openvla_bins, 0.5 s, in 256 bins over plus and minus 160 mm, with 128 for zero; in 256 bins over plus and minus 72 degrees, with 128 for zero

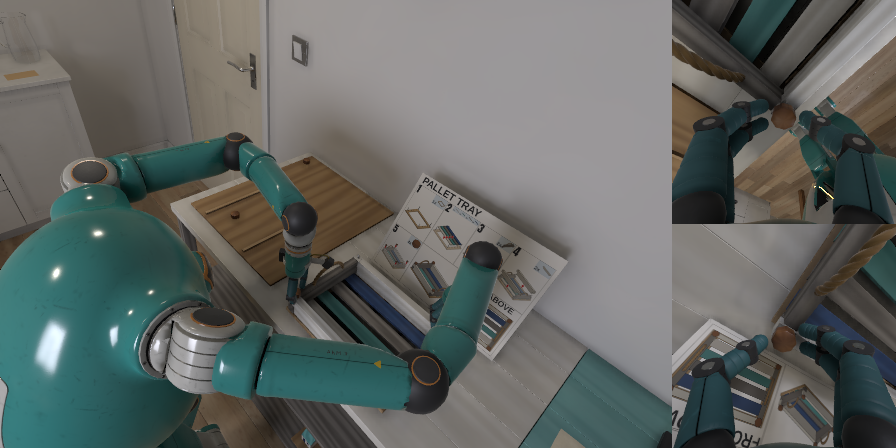R 270 247 947, -9 76 65, -98 -19 8, 34, tips 0 -27 145, 12 24 146, -12 25 147. L -99 165 984, -10 75 66, -16 64 -75, 34, tips 0 26 145, 12 -25 147, -12 -25 147. Base. Camera 1683, 10 -75 -66

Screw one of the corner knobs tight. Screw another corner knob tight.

127 127 128 131 102 105 69 128 129 128 128 128 128 128 128 128 129 127 128 134 84 89 70 128 128 128 128 128 128 128 129 128 128 128 128
